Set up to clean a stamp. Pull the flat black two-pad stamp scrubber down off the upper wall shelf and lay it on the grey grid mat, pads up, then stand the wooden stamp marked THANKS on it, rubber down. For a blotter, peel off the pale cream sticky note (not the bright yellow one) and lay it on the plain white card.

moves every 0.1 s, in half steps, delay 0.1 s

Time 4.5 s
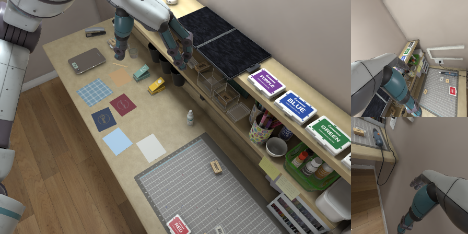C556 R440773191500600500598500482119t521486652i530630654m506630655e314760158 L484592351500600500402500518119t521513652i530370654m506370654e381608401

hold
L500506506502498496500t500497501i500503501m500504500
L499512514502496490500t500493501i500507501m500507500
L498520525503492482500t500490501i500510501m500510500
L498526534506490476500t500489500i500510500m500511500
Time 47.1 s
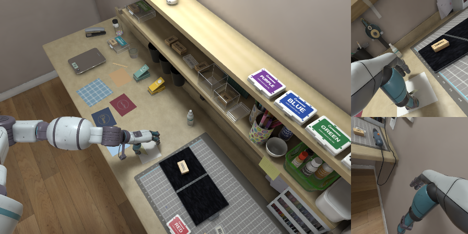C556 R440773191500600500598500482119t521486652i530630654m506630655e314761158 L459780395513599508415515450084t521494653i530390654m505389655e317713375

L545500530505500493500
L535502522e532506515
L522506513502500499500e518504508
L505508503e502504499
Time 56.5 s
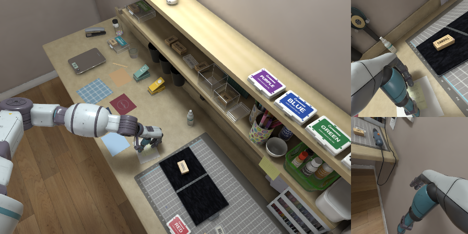C556 R440773191500600500598500482119t521486652i530630654m506630655e314760158 L463780397490599495414489450046t517513651i529448643m507446641e333699391

L500484500
hold
hold
hold
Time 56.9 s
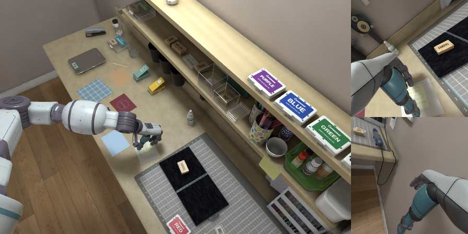C556 R440773191500600500598500482119t521486652i530630654m506630655e314760158 L463776397490599494414488450046t517513652i529448643m507446641e332699391

L495478497t503485503i501477509m499479510
L491452492t504479502i500448512m499451514
L484424487t504483501i500452509m499456511e480478501
L481410484t502496499i499466502m500466504e476472502
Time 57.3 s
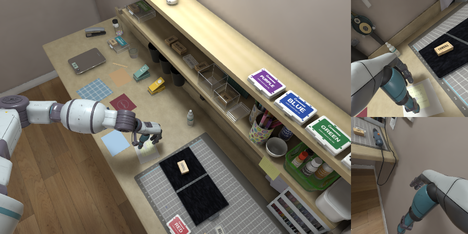C556 R440773191500600500598500482119t521486652i530630654m506630655e314760158 L462771396490599495414489450056t519500654i530424653m506424651e331698391

L480404486t501503499i500484499m500482500e477496491
L483410486498500501500e483520483
L485428489i500496500
L491452492
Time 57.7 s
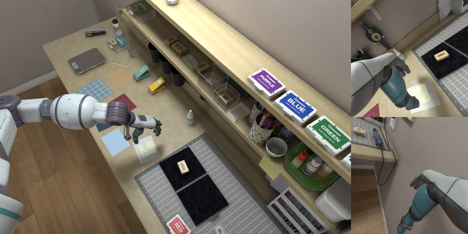C556 R440773191500600500598500482119t521486652i530630654m506630655e314760158 L458752393490599495414489450088t521496653i530388654m506388655e326697389

L495478497
hold
hold
hold
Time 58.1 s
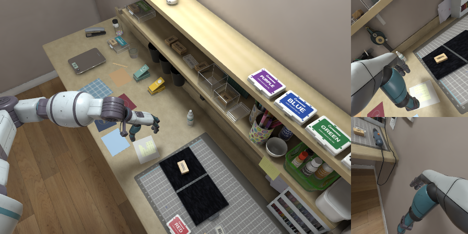C556 R440773191500600500598500482119t521486652i530630654m506630655e314760158 L456746392490599494414489450090t521497653i530387655m506387654e325697389

hold
hold
hold
hold
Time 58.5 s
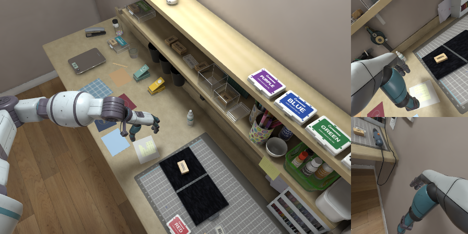C556 R440773191500600500598500482119t521486652i530630654m506630655e314760158 L456746392490599494414488450090t521497653i530387655m506387654e325697389

hold
hold
hold
hold
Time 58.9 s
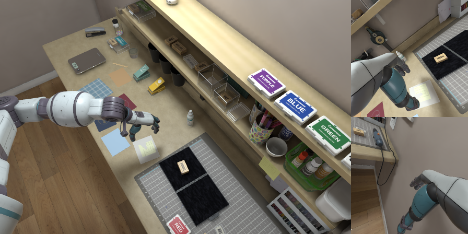C556 R440773191500600500598500482119t521486652i530630654m506630655e314760158 L456746392490599494414488450090t521497653i530387655m506387654e325697389

done
